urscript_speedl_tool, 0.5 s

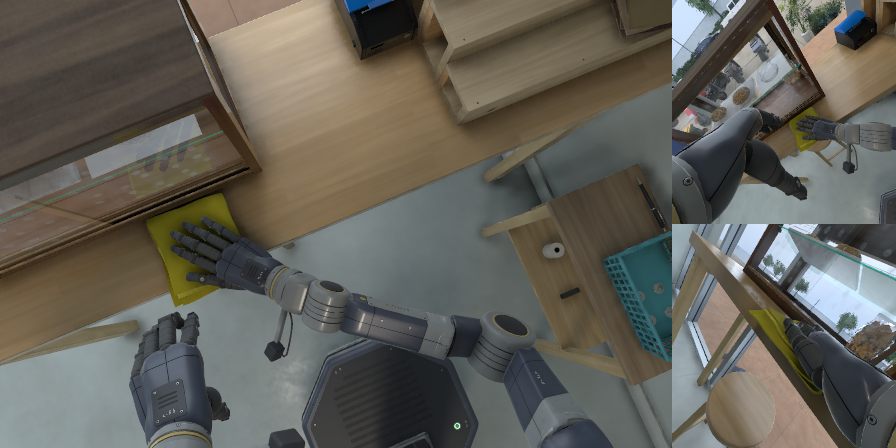R -199 1022 38, -44 87 20, -78 -49 38, 30, tips 56 104 74, 26 144 96, 5 154 98, -18 145 97, -40 125 83. L -153 681 -97, 0 100 0, 39 0 -92, 96, tips 15 12 123, 21 -106 124, 4 -106 125, -13 -107 122, -28 -104 102. Camera 1969, 0 99 11, 100 0 0

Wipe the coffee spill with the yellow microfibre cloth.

speedl(in_tool([-0.046, -0.047, -0.024, 0.00, 0.00, 0.00]), a=5) # right
rq_move(173) # right
set_thumb([0.000, 0.000, 0.000]) # right
set_index([0.001, -0.002, 0.002]) # right
set_middle([-0.002, -0.004, 0.012]) # right
set_ring([0.000, 0.000, 0.000]) # right
set_little([0.000, 0.000, 0.000]) # right
speedl(in_tool([-0.004, 0.000, 0.001, 0.00, 0.00, 0.00]), a=5) # left
rq_move(0) # left
set_thumb([0.000, 0.000, 0.000]) # left
set_index([0.000, 0.000, 0.000]) # left
set_middle([0.000, 0.000, 0.000]) # left
set_ring([0.000, 0.000, 0.000]) # left
set_little([0.000, 0.000, 0.000]) # left
